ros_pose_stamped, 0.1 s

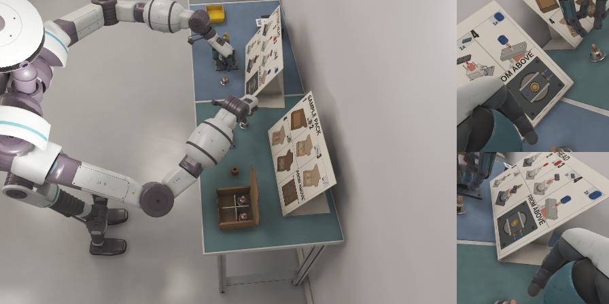R 846 106 90, 6 8 -100, 64 76 10, 7, tips 21 38 153, 24 78 155, 9 54 93. L 778 421 82, 8 -6 -99, -86 50 -10, 7, tips 22 -38 153, 24 -78 155, 9 -54 93. Base. Camera 659 -893 1393, 6 53 -84, 100 -10 0
right_pose: {position: {x: 0.8457, y: 0.1060, z: 0.0898}, orientation: {x: 0.341, y: 0.939, z: 0.047, w: 0.013}}
right_gripper: {position: 0.0071}
right_thumb: {thumb_x: 0.0212, thumb_y: 0.0384, thumb_z: 0.1532}
right_index: {index_x: 0.0237, index_y: 0.0778, index_z: 0.1554}
right_middle: {middle_x: 0.0089, middle_y: 0.0541, middle_z: 0.0927}
left_pose: {position: {x: 0.7782, y: 0.4213, z: 0.0823}, orientation: {x: -0.498, y: 0.866, z: -0.048, w: 0.020}}
left_gripper: {position: 0.0071}
left_thumb: {thumb_x: 0.0215, thumb_y: -0.0385, thumb_z: 0.1530}
left_index: {index_x: 0.0235, index_y: -0.0777, index_z: 0.1551}
left_middle: {middle_x: 0.0088, middle_y: -0.0543, middle_z: 0.0925}
base: {forward: 0.0000, left: 0.0000, turn_left: 0.000}

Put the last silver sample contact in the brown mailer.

right_pose: {position: {x: 0.8572, y: 0.1079, z: 0.0848}, orientation: {x: 0.342, y: 0.938, z: 0.049, w: 0.018}}
right_gripper: {position: 0.0074}
right_thumb: {thumb_x: 0.0213, thumb_y: 0.0384, thumb_z: 0.1532}
right_middle: {middle_x: 0.0089, middle_y: 0.0541, middle_z: 0.0928}
left_pose: {position: {x: 0.7828, y: 0.4259, z: 0.0813}, orientation: {x: -0.499, y: 0.865, z: -0.047, w: 0.023}}
left_gripper: {position: 0.0069}
left_thumb: {thumb_x: 0.0214, thumb_y: -0.0389, thumb_z: 0.1532}
left_index: {index_x: 0.0234, index_y: -0.0769, index_z: 0.1545}
left_middle: {middle_x: 0.0088, middle_y: -0.0540, middle_z: 0.0922}
base: {forward: -0.0001, left: 0.0002, turn_left: 0.000}
